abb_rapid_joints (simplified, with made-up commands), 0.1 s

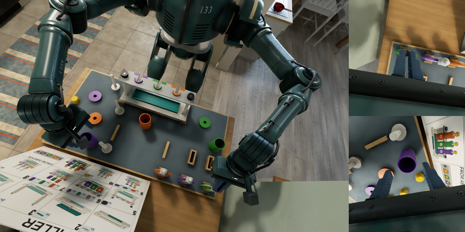R joints 101 17 -107 43 -72 90 -56, 626 -200 872, -2 0 -100, 98 -18 -2, 62. L joints 97 41 -93 73 81 -71 -147, 653 274 887, 44 0 -90, -1 -100 0, 7. Torso joints 252. Base. Camera 702 63 1416, -41 2 -91, -28 95 14
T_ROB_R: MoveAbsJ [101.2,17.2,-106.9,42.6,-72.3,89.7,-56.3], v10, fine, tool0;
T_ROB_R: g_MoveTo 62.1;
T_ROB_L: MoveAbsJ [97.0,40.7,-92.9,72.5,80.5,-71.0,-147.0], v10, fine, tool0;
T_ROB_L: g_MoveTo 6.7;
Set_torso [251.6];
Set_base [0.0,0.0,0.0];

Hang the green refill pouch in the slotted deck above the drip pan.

T_ROB_L: MoveAbsJ [97.3,40.7,-92.8,72.4,80.7,-71.3,-147.1], v20, fine, tool0;
T_ROB_L: g_MoveTo 0.3;
Set_base [0.0,-0.1,0.0];
